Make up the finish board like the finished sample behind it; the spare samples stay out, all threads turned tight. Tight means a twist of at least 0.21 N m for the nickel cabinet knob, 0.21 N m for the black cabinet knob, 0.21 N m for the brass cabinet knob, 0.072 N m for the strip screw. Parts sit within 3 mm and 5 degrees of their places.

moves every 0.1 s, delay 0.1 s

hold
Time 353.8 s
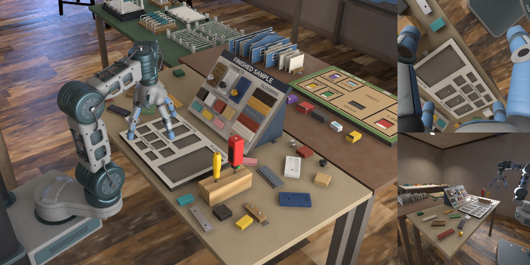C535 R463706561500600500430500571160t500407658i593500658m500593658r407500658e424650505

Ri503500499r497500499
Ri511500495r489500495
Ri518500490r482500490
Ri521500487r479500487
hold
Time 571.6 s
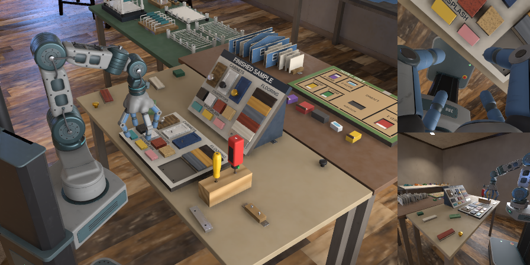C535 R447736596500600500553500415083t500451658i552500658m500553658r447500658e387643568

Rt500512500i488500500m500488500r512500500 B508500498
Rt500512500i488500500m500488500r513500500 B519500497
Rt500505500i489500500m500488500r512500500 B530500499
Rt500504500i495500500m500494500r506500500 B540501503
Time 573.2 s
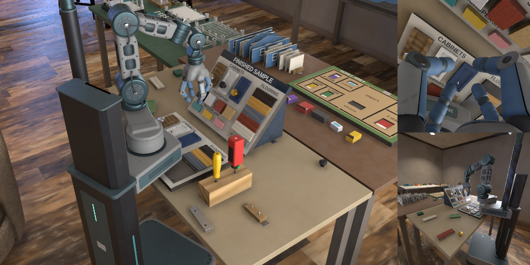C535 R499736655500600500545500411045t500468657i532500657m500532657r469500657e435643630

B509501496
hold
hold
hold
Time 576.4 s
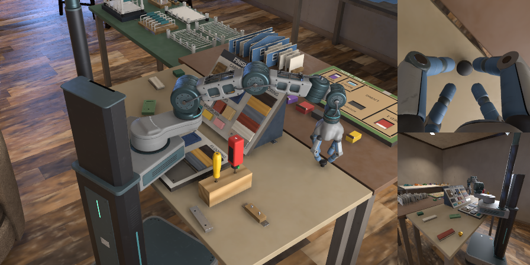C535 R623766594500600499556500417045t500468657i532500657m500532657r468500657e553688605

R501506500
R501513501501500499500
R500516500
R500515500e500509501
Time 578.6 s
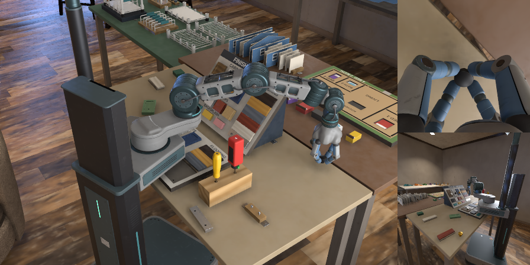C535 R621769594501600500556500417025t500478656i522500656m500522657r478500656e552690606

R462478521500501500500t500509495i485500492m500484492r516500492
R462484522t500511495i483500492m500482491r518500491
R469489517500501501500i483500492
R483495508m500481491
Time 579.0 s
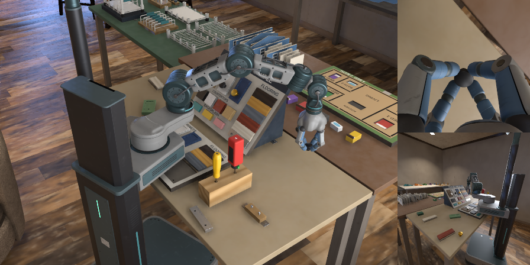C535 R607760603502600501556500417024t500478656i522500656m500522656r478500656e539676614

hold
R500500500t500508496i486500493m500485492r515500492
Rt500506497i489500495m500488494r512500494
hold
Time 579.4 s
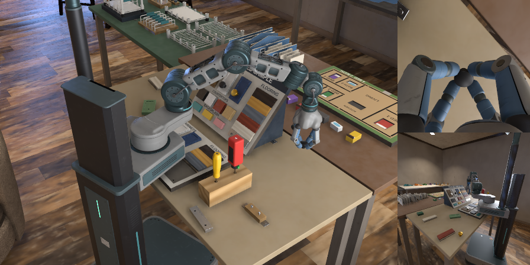C535 R604759604501600501555500417025t500478656i522500656m500522657r478500656e536673616

hold
B499500496
B494500485
B488500468
R499500497 B483501452
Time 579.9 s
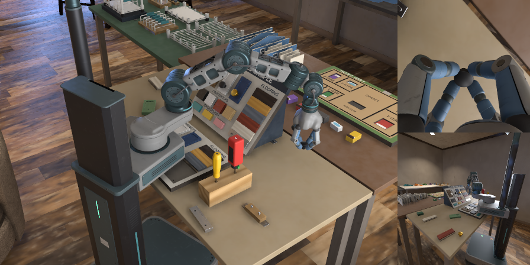C535 R604759601500600500554500416025t500478656i522500656m500522657r478500656e536673614

B479501441
R500500498 B476501436
B475502434
B476502435
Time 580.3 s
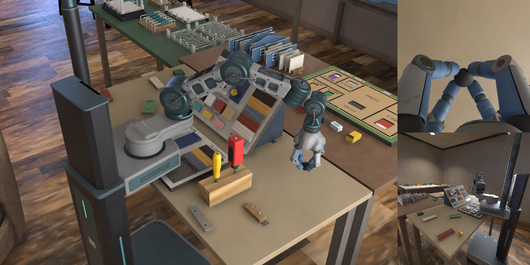C535 R598760566500600500539500408025t500478656i522500656m500522657r478500656e534673591

B478501443
Rt500508497i487499494m500485493r514499493 B482501454
R500499503t500509496i485499493m500483492r516499492 B487501465
Rt500508497i487499494m500486493r514499493 B493500480
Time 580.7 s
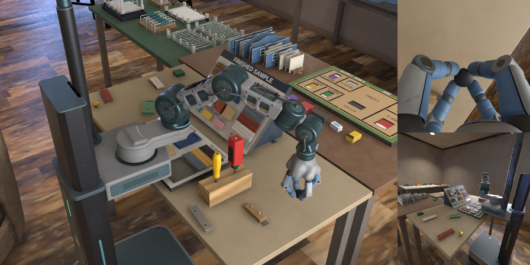C535 R585759531501600501521500402025t500478656i522500656m500522657r478500656e527673567

R501500502t500507497i489499495m500488494r512499494 B494500497
R501500503t500508497i487499494m500486493r514499494 B486500509
Rt500509496i485499493m500483492r516499492 B472500518
Rt500511495i483499491m500481490r518499491 B459499526
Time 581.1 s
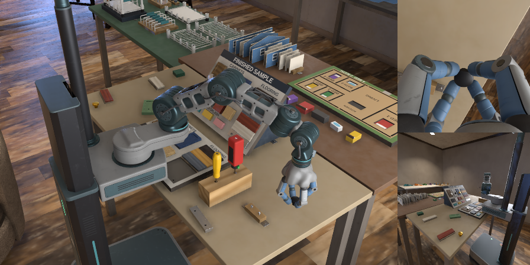C535 R581760526500600500519500402025t500478656i522500656m500522656r478500656e523673563

Rt500507497i489499495m500487494r513499494 B450499532
R500499501i489499495m500488494r512499494 B447498532
Ri489499495r512499494 B451499529
Ri489499495r512499494 B460499523
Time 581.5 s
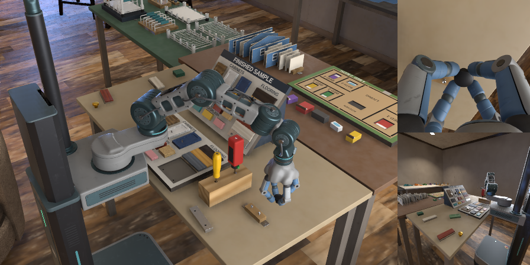C535 R566759528501600500527500404025t500478656i522500656m500522657r478500656e505673561

Ri488499495m500486494r513499494 B473500515
R501501500t500509496i486499493m500484492r515499492 B488500507
Rt500506497i489499495m500487494r512499494
Ri489499495r512499495
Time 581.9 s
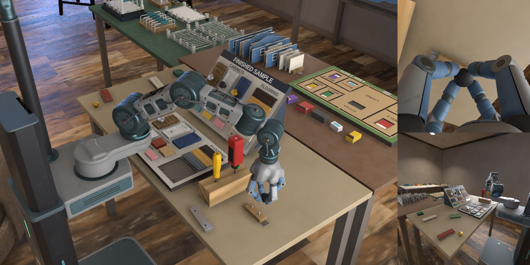C535 R556759529501600500532500405025t500478656i522500656m500522657r478500656e494673559

Ri489499495r512499495
Ri489499495r512499495
hold
hold
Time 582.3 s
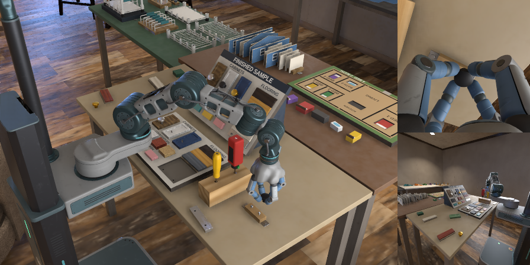C535 R557759529501600500532500405025t500478656i522500656m500522657r478500656e494673559

hold
R503500516500492500500
R506500534500483500500
R509500550500473500500t500507497i488499494m500486493r513499493
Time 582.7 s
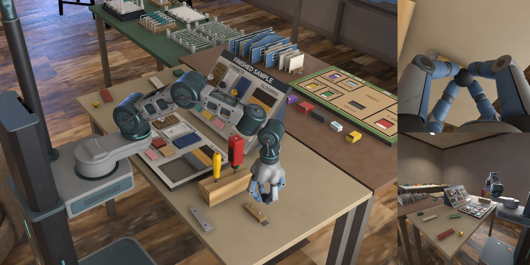C535 R557760531501600501536500407025t500478656i522500656m500522657r478500656e494673560

R510500556500467500500t500506498i489499495m500487494r512499494
R509500556500463500500t500508497i487499494m500485493r514499493
R508500553500462500500t500509496i485499492m500483491r516499492
R504500549500461500500t500511495i483499491m500481490r518499491
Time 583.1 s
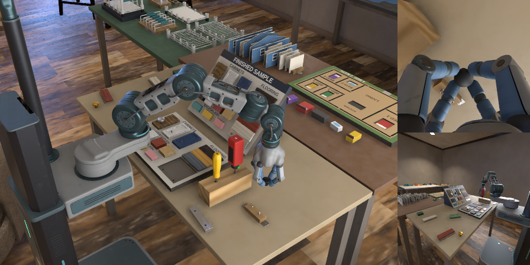C535 R561760554500600501574500432025t500478656i522500656m500522656r478500656e495672571

R500500546500461500500i483499491r518499491
R494500544500462500500i483499492r518499491
R489500541500462500500i483499492r518499491
R483500537500462500500i483499492r518499491e486493522
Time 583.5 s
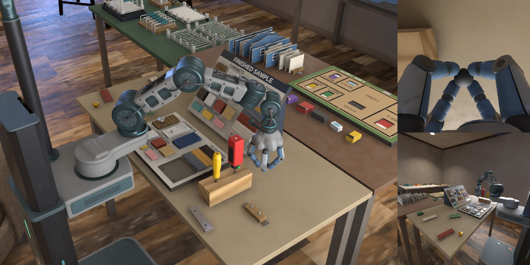C535 R561760574500600500599500483024t500478656i522500656m500521656r478500656e494670581

R479500534500461500500i483499492r518499491
R474499530500461501500i483499491r518499491
R472499526500462501500i483499491r518499491
R470500523500462500500i483499491r518499491
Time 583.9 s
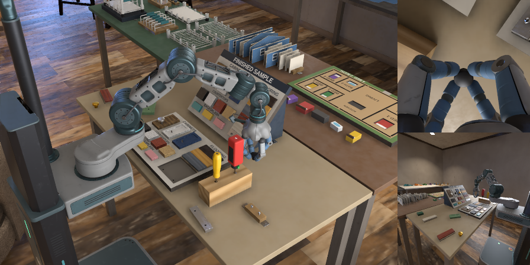C535 R552760589500600500592500540024t500478656i522500656m500521656r478500656e487666590

R469500522500461500500i483499492r518499491
R468500522500461501500i483499492r518499491
R469500522500462501500i483498492r518498491
R469500522500462500500i483498491r518498491
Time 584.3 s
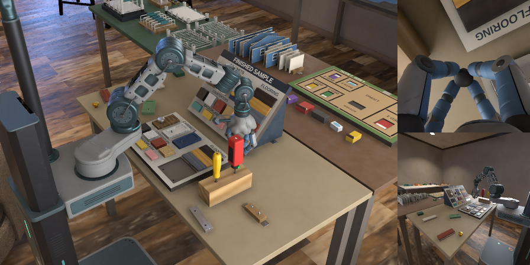C535 R539760598500600500555500583024t500478656i522500656m500521656r478500656e477659596

R468500521500461500500i483498491r518498491
R468500521500461500500i483498491r518498491
R468500522500461501500i483498491r518498491
R467500523500461501500i483498491r518498491e476493512
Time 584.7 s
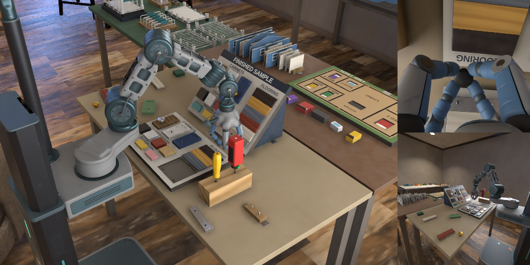C535 R526760607500600500501500600024t500478656i522500656m500521656r478500656e467654600

R467500524500461500500i483498492r518498491e474493513
R466499524500462500500i483498492r518498491
R466500523500462501500i483498491r518498491
R464500524500462501500i483498491r518498491
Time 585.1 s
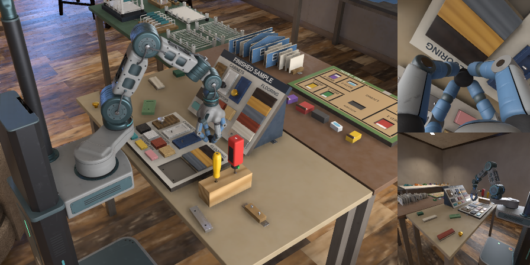C535 R511760618500600500447500585024t500478656i522500656m500521656r478500656e456650605

R462500527500461500500i483498491r518498491
R459500528500461500500i483498491r518498491
R458500529500462500500i483498491r518498491
R454501532500462501500i483498491r518498491
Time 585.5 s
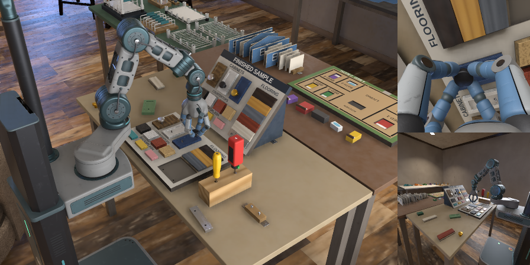C535 R495761629500600500409500542024t500478656i522500656m500521656r478500656e445647608

R452502533501464501500i483498491r518498491
R459505529501472501500i483498492r518498491
R469507521500481500500i483498492r518498491
R483506511500490500500i483498491r518498491
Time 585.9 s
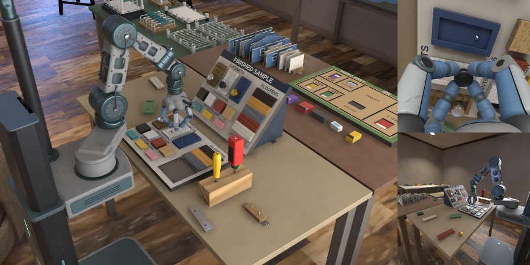C535 R476762642500600500400500492024t500478656i522500656m500521656r478500656e434646612

Rt500506498i489498495m499488494r512498495
R500500500i489498495r512498495
Ri489498495r512498495
Ri489498495r512498494
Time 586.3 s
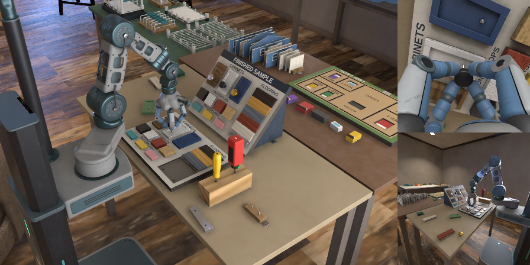C535 R471763644500600500401500483025t500478656i522500656m500522656r478500656e433646613

Ri489498495r512498494
R501501500500498500500i489498495r512498494
R501504500500494500500i489498495r512498494
R501506499500493500500i489498495r512498494
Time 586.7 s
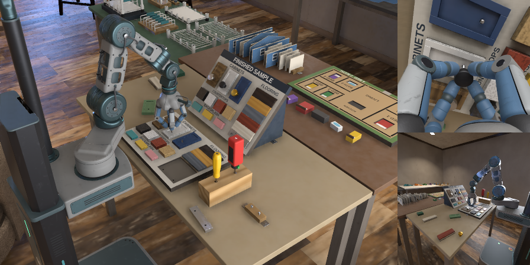C535 R471764645500600500402500482025t500478656i522500656m500522656r478500656e433646613

R500506499t500507497i489498495r512498494
R500505500i489498495r512498494
R500506500i489498495r512498494
R500505500i489498495r512498494
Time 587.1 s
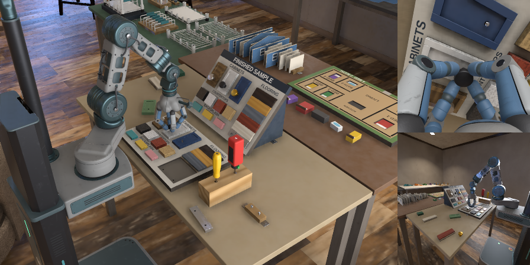C535 R472766644500600500403500476025t500478656i522500656m500522656r478500656e435647614

R500503500i489498495m499488494r512498495
Ri489498495r512498494e497501502
Rt500508496i487498494m499485493r514498493
Rt500509496i485497493m499483492r516497492
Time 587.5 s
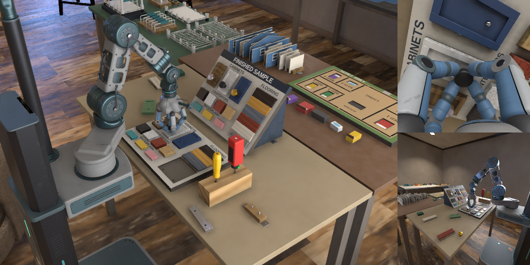C535 R472767644500600500403500476025t500478656i522500656m500522656r478500656e435647615

Rt500508497i487498494m499485493r514498494
R501500500500501500500t500510496i484497492m499482491r517497492
R501500500500503500500t500510495i483497491m499481490r518497491
R501501500500516500500t500508496i486498493m499484492r515498493
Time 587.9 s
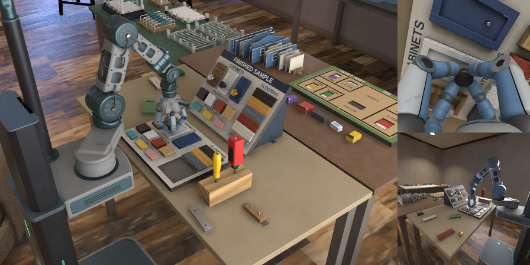C535 R472767644500600500403500477024t500478656i522500656m500522656r478500656e435647616

R500500500500538499500t500509496i484497492m499482491r517497492
R500500500500555499500t500510496i483497492m499481491r518497491
R501500500500561500500i483497492r518497491
R501500500500561500500i483497492m499481491r518497491
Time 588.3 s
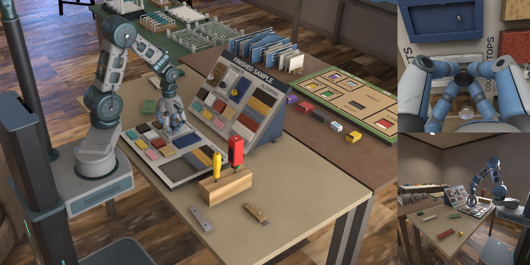C535 R471767645500600500407500536024t500478656i522500656m500521656r478500656e434648616

R501500499500561500500t500510495i483497491m499481490r518497491
R500500499500561500500i483497491m499481490r518497491
R500500499500561500500i483497491m499481490r518497491
R500500499500560500500i483497492m499481490r518497491e494504502
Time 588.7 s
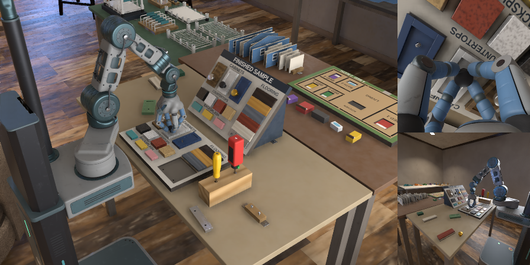C535 R472767645500600500470500595024t500478656i522500656m500521656r478500656e433648617

R500500500500560500500i483497492m499481490r518497491
R500500500500561500500i483497491m499481490r518497491
R500500499500561500500i483497492r518497491
R500500499500561500500i483497492m499481491r518497491
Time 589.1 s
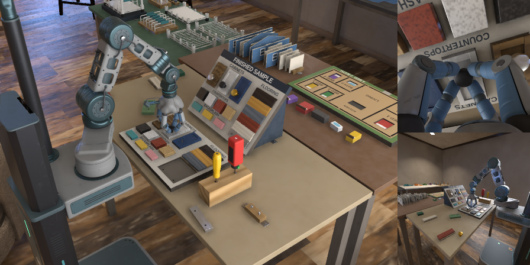C535 R472767645500600500555500583024t500478656i522500656m500521656r478500656e431649617

R500500500500561500500i483497491m499481490r518497491
R500500500500561500500i483497491m499481490r518497491
R500499500500560500500i483497491m499481490r518497491
R500499500500560500500i483497492m499481491r518497491
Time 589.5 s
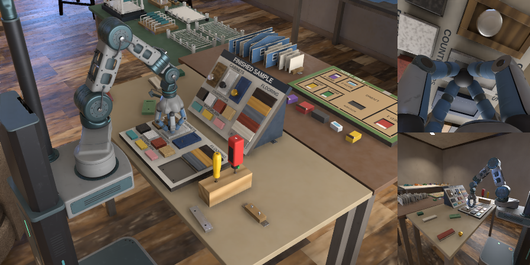C535 R472767644500600500600500509024t500478656i522500656m500521656r478500656e430650617

R500499500500561500500i483497492m499481491r518497491
R500499500500561500500i483497492m499481491r518497491
R500499500500561500500i483497491m499481490r518497491e496504500
R500499500500560500500i483497491m499481490r518497491
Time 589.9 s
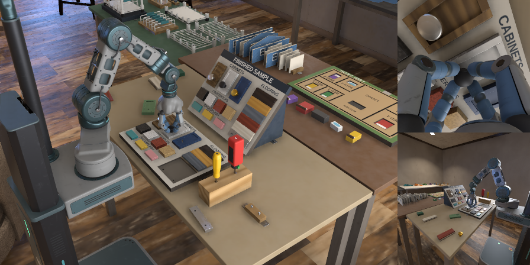C535 R472767644500600500569500428024t500478656i522500656m500521657r478500656e429651617

R500499500500560500500i483497492m499481490r518497491
R501499500500561500500i483497492m499481490r518497491
R500499500500561499500i483497492m499481490r518497491
R500499500500556499500i483497492m499481490r518497491
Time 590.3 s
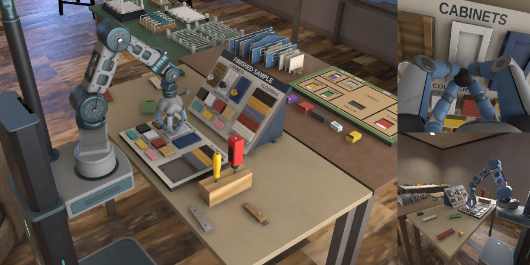C535 R472767644499600500487500401024t500478656i522500656m500521657r478500656e428652617

R501499500501546500500i483497491m499481490r518497491
R501499500501539500500i483497491m499481490r518497491
R501499500500532500500i483497491m499481490r518497491e493506499
R501499499500519500500i483497492m499481490r518497491
